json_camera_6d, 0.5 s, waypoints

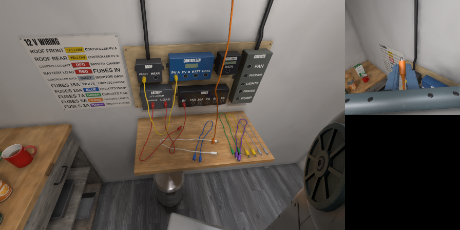R 108 -320 319, -76 -26 60, 63 -53 57, 13. Base. Head 15 43. Camera 1577, 0 -73 -68
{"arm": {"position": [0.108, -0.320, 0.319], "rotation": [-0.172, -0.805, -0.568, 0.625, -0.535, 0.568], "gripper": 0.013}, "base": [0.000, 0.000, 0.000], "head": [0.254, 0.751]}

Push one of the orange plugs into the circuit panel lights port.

{"arm": {"position": [0.108, -0.320, 0.319], "rotation": [-0.172, -0.805, -0.568, 0.625, -0.535, 0.568], "gripper": 0.000}, "base": [0.000, 0.000, 0.000], "head": [0.253, 0.751]}
